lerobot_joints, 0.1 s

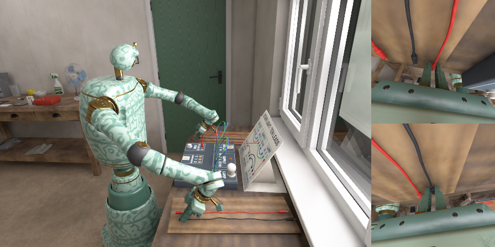R joints 74 40 -90 47 132 -127 -135, 456 -426 25, -56 -8 -82, 15 -99 -1, 11. L joints 68 40 -82 74 136 -130 -103, 414 295 25, -58 3 -82, -6 -100 0, 11. Torso joints 315. Base. Camera 622 -1115 717, -17 91 -37, 98 16 -7
{"right_j1.pos": 74.4, "right_j2.pos": 39.7, "right_j3.pos": -89.6, "right_j4.pos": 47.2, "right_j5.pos": 131.7, "right_j6.pos": -127.1, "right_j7.pos": -135.2, "right_grip.pos": 10, "left_j1.pos": 68.1, "left_j2.pos": 40.2, "left_j3.pos": -82.0, "left_j4.pos": 73.8, "left_j5.pos": 135.9, "left_j6.pos": -129.7, "left_j7.pos": -102.8, "left_grip.pos": 10, "t1.pos": 314.8, "forward.pos": 0.0, "left.pos": 0.0, "turn_left.pos": 0.0}

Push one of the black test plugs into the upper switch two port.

{"right_j1.pos": 74.4, "right_j2.pos": 39.8, "right_j3.pos": -89.5, "right_j4.pos": 47.4, "right_j5.pos": 131.6, "right_j6.pos": -127.0, "right_j7.pos": -135.2, "right_grip.pos": 0, "left_j1.pos": 68.2, "left_j2.pos": 40.4, "left_j3.pos": -82.0, "left_j4.pos": 74.1, "left_j5.pos": 136.0, "left_j6.pos": -129.6, "left_j7.pos": -102.7, "left_grip.pos": 0, "t1.pos": 314.9, "forward.pos": -0.1, "left.pos": 0.0, "turn_left.pos": 0.0}
